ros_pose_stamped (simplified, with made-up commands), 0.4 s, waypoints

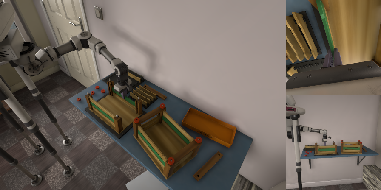R 731 -195 77, 0 0 -100, -87 -49 0, 7. Base. Camera 581 -984 873, 24 67 -70, 94 -33 1
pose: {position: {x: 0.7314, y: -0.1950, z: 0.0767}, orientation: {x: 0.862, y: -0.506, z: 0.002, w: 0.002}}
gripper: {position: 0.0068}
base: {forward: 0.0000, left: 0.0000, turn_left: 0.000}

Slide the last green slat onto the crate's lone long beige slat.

pose: {position: {x: 0.7314, y: -0.1950, z: 0.0747}, orientation: {x: 0.863, y: -0.506, z: 0.002, w: -0.003}}
gripper: {position: 0.0198}
base: {forward: 0.0003, left: -0.0002, turn_left: 0.000}
